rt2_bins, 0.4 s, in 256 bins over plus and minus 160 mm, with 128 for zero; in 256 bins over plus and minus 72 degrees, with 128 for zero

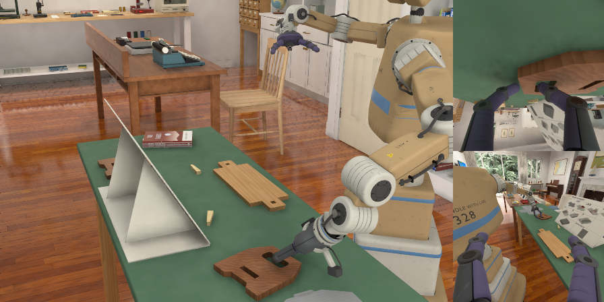R 378 -171 336, -27 94 -19, 96 27 -4, 126, tips 0 -74 146, 0 74 147. L 292 599 18, 57 -43 -71, 61 79 1, 29, tips 0 23 146, 0 -22 147. Base. Camera 184 1549 615, 23 -91 -35, -97 -24 0

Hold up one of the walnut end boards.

0 128 128 128 128 128 128 0 128 128 128 128 128 128 128 128 126 128 128 128 207 128 124 128 128 131 127 128 128 128
